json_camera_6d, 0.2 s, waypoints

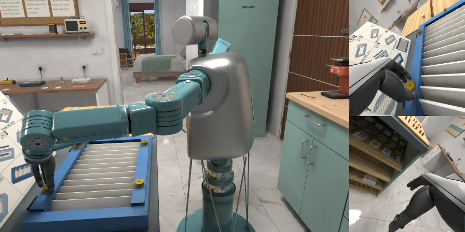R 81 7 1627, 10 95 31, -96 0 30, 96, tips 15 -12 123, 21 106 124, 4 106 125. L -345 187 673, 1 94 33, 68 23 -69, 33, tips 16 -23 124, 21 -71 126, 4 -71 125. Base. Camera 1340, -2 -94 -33
{"right": {"position": [0.081, 0.007, 1.627], "rotation": [-0.279, 0.322, -0.905, -0.955, 0.003, 0.296], "gripper": 0.096, "thumb": [0.015, -0.012, 0.123], "index": [0.021, 0.106, 0.124], "middle": [0.004, 0.106, 0.125]}, "left": {"position": [-0.345, 0.187, 0.673], "rotation": [0.732, -0.232, 0.640, 0.681, 0.234, -0.694], "gripper": 0.033, "thumb": [0.016, -0.023, 0.124], "index": [0.021, -0.071, 0.126], "middle": [0.004, -0.071, 0.125]}, "base": [0.000, 0.000, 0.000]}

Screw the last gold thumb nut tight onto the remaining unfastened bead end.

{"right": {"position": [0.081, 0.007, 1.627], "rotation": [-0.279, 0.322, -0.905, -0.955, 0.003, 0.296], "gripper": 0.096, "thumb": [0.015, -0.012, 0.123], "index": [0.021, 0.106, 0.124], "middle": [0.004, 0.106, 0.125]}, "left": {"position": [-0.346, 0.188, 0.673], "rotation": [0.617, -0.268, 0.740, 0.787, 0.197, -0.584], "gripper": 0.033, "thumb": [0.015, -0.022, 0.125], "index": [0.021, -0.071, 0.125], "middle": [0.004, -0.071, 0.125]}, "base": [0.000, 0.000, 0.000]}
